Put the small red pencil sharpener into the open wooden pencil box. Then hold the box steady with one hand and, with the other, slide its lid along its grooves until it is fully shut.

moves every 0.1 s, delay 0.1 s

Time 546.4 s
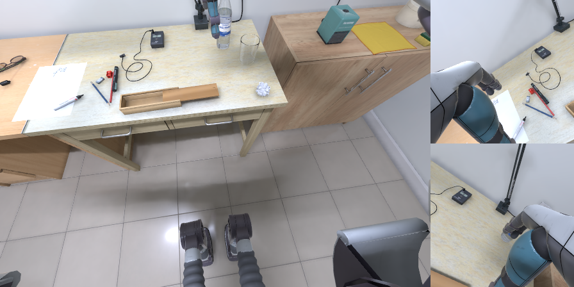C565 R495553366500600501487499599119t521486652i530630654m506630655e609530324 L371533325500600499513499401119t522514652i530370654m506370654e328545218

hold
Li499500500m500502500
Li497500500m500524498
Li495500500m500553482
Li493500499m502566454
Lm503548449
Lm502521464
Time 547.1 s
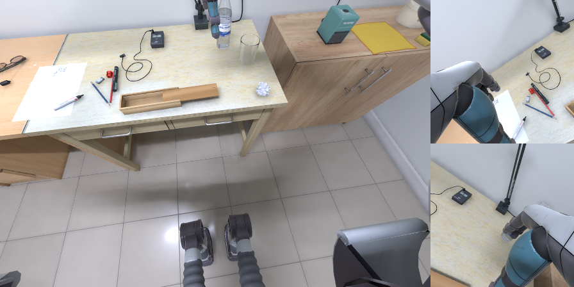C565 R495553366500600501487499599119t521486652i530630654m506630655e609530324 L371533325500600499513499401086t522514652i523374654m507440613e328545218

hold
Lm500502492
Li500501500m500501494
L501505505t500497501i500504501
L502512512t500493501i500506500
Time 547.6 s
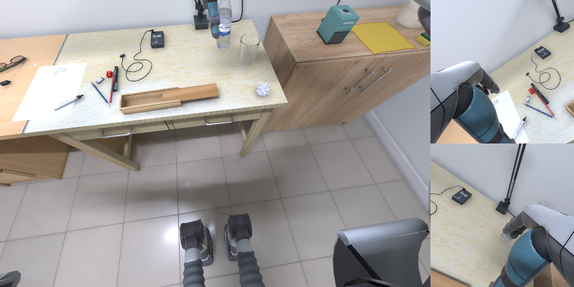C565 R495553366500600501487499599119t521486652i530630654m506630655e609530324 L371533325500600499513499401082t522514652i522378655m508446594e328545218

L504522522500499500500t500490501i499506499
L505530531t499489501i499507499
L507537537501499500500t500490500i500508499
L508539539502499501500t500490500i500509500
L508539540502498501500t500489500i500510500
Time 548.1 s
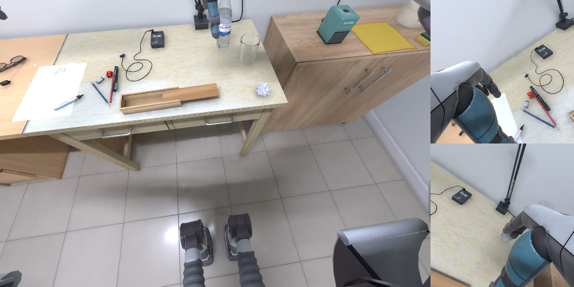C566 R495553366501600501487499599119t521486652i530630654m506630655e609530324 L374547339500600499514499401060t521499654i522390655m508446594e330553227

L508539540t500489500i500511500
L507540540501498500500t500489500i500511500
L507541540502498500500t500490500i500511500
L507541540t500491500i500505500
L508541540502499501500t500491500i500505500
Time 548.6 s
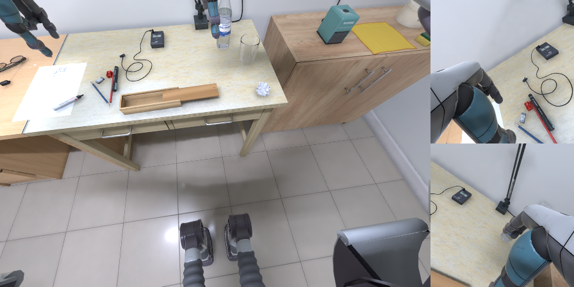C565 R495553366501600501487499599119t521486652i530630654m506630655e609530324 L379569361500600501517501401034t521481653i522407655m508446593e339568243

L507542538502498501500t500493499i501510499m500500498
L507544535t500501500i500502500m500499500
L505547529t500501500
L504548522502499501500t500496500i500502500m500500501e510519503
L502545514t500497500i500499500e506516497
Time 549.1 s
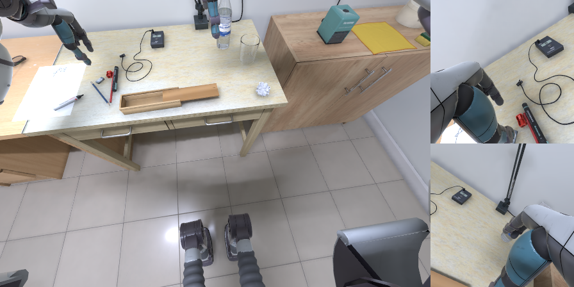C566 R495553366501600501487499599119t521486652i530630654m506630655e609530324 L382589376500600502519502402029t521477653i522410655m508445593e346577250

L500535507e503512494
L500523502
hold
hold
hold
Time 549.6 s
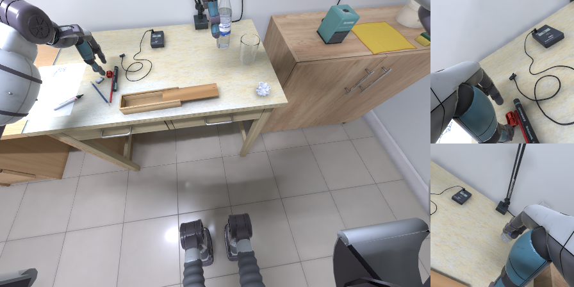C565 R495553366500600501487499599119t521486652i530630654m506630655e609530324 L382602379499600503520504402026t521474653i522409655m508446593e348582249

L500501500
L500507501
L500513502
L500517503
L500517502
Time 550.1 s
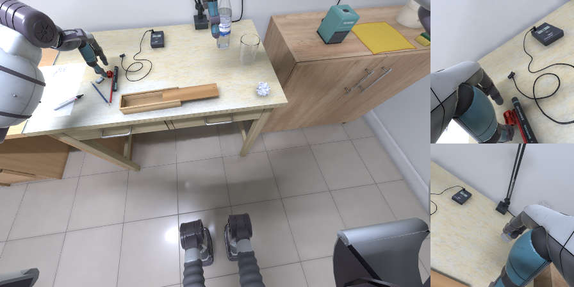C565 R495553366500600501487499599119t521486652i530630654m506630655e609530324 L382606380499600503520504402026t521474653i522409655m508446593e348584248

L500515501
L500512500
hold
hold
Lt500501500
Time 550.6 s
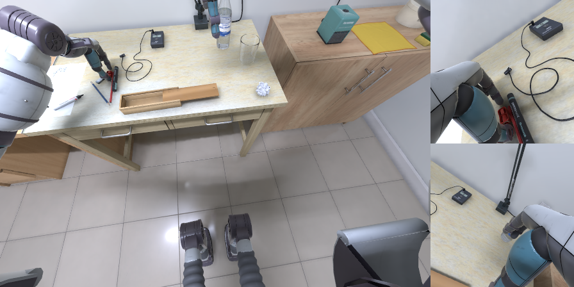C565 R495553366500600501487499599119t521486652i530630654m506630655e609530324 L382610380499600503520504402026t521474653i522409655m508446593e349586248

hold
Lt500499500i500502500
Lt500496500i500505500
L499501500t500492500i501508500
Lt500489500i501510500
Lt500489500i501511500
L500501500t500490500i501511500
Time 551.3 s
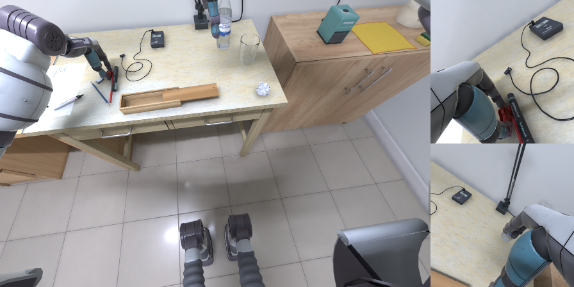C565 R495553366500600501487499599119t521486652i530630654m506630655e609530324 L382610380499600503520503402014t521467654i523418655m508446593e349586248

L500501500t500499499i500502499
Lt501494497i501506497m500500497
Lt501490496i502510496m500501496
Lt501489497
Lt501488498i501510498m500500496
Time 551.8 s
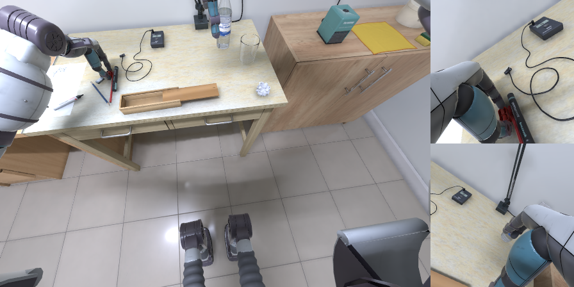C565 R495553366500600501487499599119t521486652i530630654m506630655e609530324 L382610380499600503520504402013t521466653i524420654m508446590e349586248

L500498500t501489498m500500496
L500489500m500500496
L500479500500499500500i502511497m500500496
L501471499500493500500
L503468498500487500500m500500496
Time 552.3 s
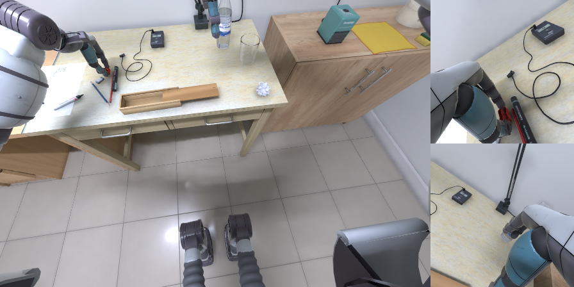C565 R495553366501600501487499599119t521486652i530630654m506630655e609530324 L382604380499600503523504403012t521466653i523420655m508446584e349584250

L507469495500483500500
L511472492500481500500m500499497e506495516
L516478487500481500500
L520484483499481500500
L523492481499481500500m500499499
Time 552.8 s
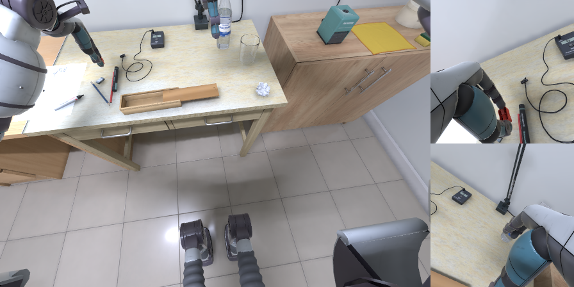C565 R495553366501600501487499599119t521486652i530630654m506630655e609530325 L388591375499600504552504415013t521466653i524420655m508445580e352583257

L525496481499480500500
L525500480499480500500
L525500480499481500500e514505518
L522500483499484501500e500485515
L519500487499487501500e484458512
